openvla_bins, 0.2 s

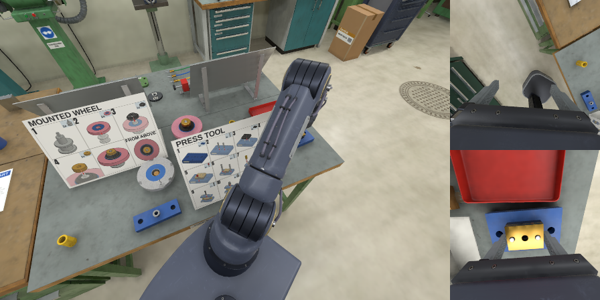R 343 -84 896, 0 58 82, 90 -36 25, 76. L -602 408 216, 0 58 82, 23 -79 56, 110. Base. Head -52 55. Camera 739, 0 -58 -82

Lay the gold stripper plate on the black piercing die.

128 127 127 128 128 128 203 128 128 128 128 128 128 255 128 128 128 128 128
